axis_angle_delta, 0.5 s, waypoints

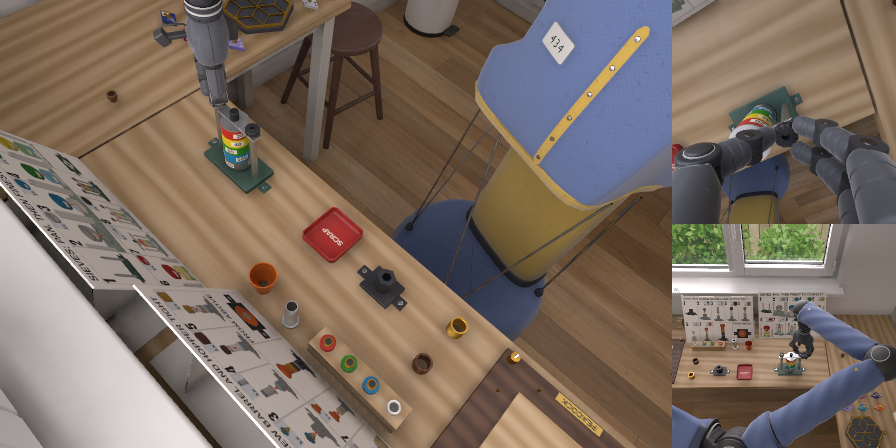R 696 -327 919, 0 0 -100, -20 -98 0, 16, tips 0 -20 176, 15 18 178, -15 19 178. Base. Camera 894 359 1621, -33 -41 -85, -87 48 11

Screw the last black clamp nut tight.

position: 0.1 -0.1 -0.1; rotation: -0.01 0.00 -1.00 55.1; gripper: 0.2; thumb: 0.0 0.8 -0.3; index: 0.0 -0.6 -0.2; middle: 0.0 -0.6 -0.2
base: 0.0 0.1 0.0
